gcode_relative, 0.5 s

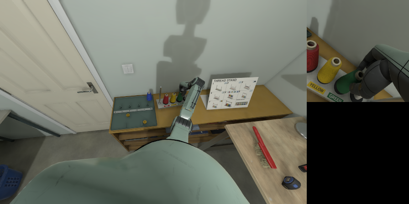R 793 48 136, -1 0 -100, 81 58 -1, 19, tips 20 29 148, 20 81 150, 8 54 76, -14 51 67. Base. Head 24 54. Camera 98 30 865, 54 24 -81, 41 -91 0

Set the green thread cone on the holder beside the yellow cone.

G91 G1 X-0.1 Y-0.4 Z-8.8 A0.0 B0.0 C0.0 S4.3
